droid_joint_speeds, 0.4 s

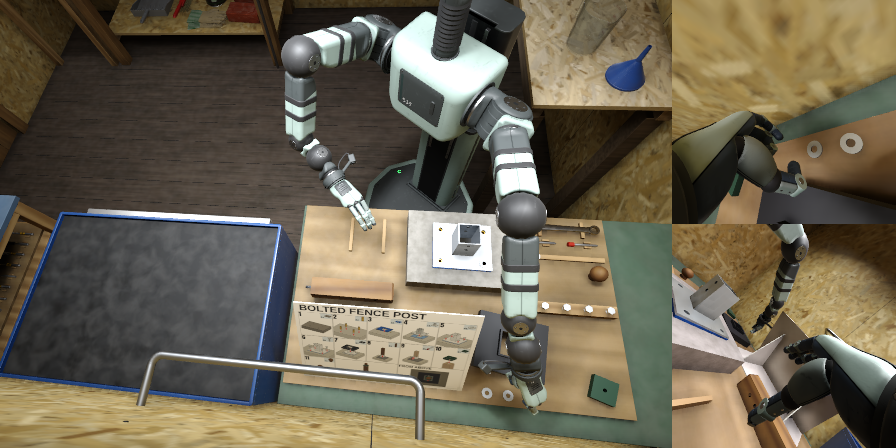R joints 123 -2 9 108 -64 10 -72, 438 88 169, 11 60 -79, 13 78 61, 81, tips 13 -10 103, 18 89 104, 3 90 105, -11 90 102. L joints 116 34 -26 67 10 -14 30, 483 661 62, 0 0 -100, -30 -95 0, 22, tips 13 -15 91, 13 -63 91, 5 -37 62, -9 -34 55. Torso joints 709. Base. Camera 725 400 1136, -21 -33 -92, -71 70 -9

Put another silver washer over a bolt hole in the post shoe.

[0.00, 0.00, 0.00, 0.00, 0.00, 0.00, 0.00, 0.00, 0.000, 0.000, 0.000, 0.000, 0.000, 0.000, 0.000, 0.000, 0.000, 0.000, 0.000, 0.000, -0.29, 0.00, 0.15, -0.34, 0.10, -0.20, 0.18, 0.72, 0.000, 0.000, 0.000, 0.000, 0.000, 0.000, 0.000, 0.000, 0.000, 0.000, 0.000, 0.000, 0.000, 0.000, 0.000, 0.000]
